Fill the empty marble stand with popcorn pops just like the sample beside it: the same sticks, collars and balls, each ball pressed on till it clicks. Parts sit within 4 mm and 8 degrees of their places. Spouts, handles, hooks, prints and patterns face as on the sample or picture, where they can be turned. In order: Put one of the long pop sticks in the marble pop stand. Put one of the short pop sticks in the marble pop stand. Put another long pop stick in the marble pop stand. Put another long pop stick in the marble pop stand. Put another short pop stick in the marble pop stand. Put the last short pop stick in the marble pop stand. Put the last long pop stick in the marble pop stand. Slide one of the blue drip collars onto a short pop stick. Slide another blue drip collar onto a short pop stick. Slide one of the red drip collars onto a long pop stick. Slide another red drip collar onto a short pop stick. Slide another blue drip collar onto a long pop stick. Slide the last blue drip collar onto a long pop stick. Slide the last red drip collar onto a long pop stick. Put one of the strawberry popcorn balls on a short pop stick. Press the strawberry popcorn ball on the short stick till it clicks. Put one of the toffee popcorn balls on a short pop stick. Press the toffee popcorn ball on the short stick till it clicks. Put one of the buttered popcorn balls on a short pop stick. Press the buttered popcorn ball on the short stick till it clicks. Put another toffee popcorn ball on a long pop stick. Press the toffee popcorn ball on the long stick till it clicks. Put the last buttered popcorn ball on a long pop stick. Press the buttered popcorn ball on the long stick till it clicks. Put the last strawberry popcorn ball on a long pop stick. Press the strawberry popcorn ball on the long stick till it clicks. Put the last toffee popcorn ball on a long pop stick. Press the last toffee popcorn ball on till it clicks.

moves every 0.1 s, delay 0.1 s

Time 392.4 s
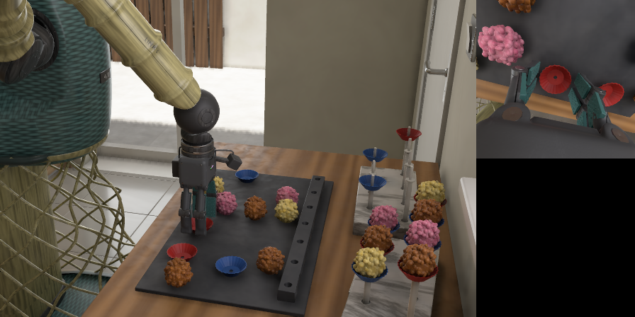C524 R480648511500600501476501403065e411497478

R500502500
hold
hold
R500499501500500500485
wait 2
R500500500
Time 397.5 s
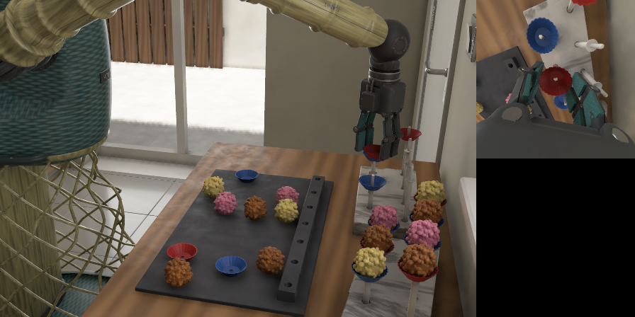C524 R575622543500600501565501424053e468519510

R500512501
R500514500
R500514500e503509497
R500513501
R500509500
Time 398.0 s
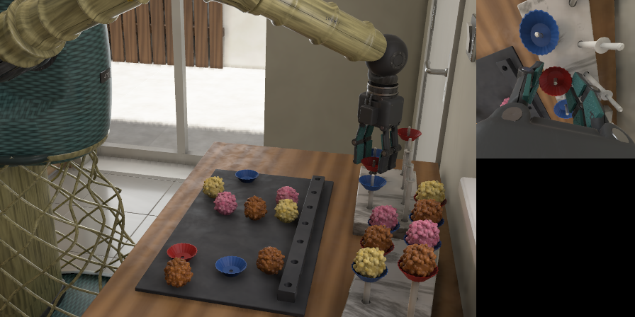C524 R575629543500600501565501424053e470523509

R500505500
hold
hold
hold
R500502501500500500510
R500502501500500500509
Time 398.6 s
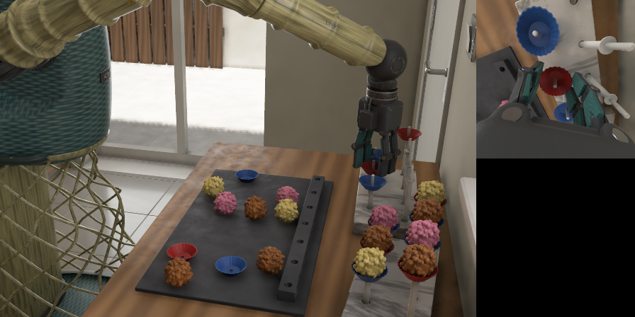C524 R575631543500600501565501424053e470524509

R500501500
hold
R499496500
R499491501
R493484503
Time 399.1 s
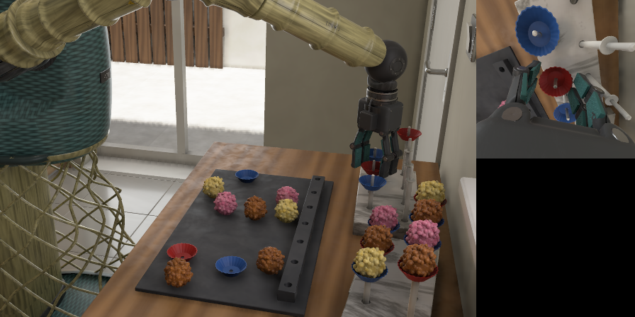C524 R575631543500600501565501424062e470524509

R484477507
R471478512
R458487516e476475488
R451498518500500500503e476478487
R450506519e478480491
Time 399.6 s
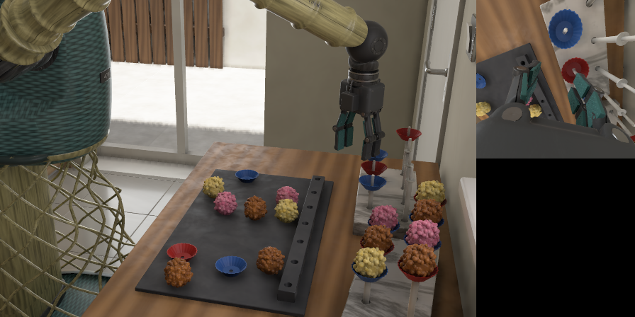C524 R563622547501600501565500424062e462513506

R450510520e481483493
R449513521e484485495
R450513520e486486498
R450514519e488486500
R450515519e490487502
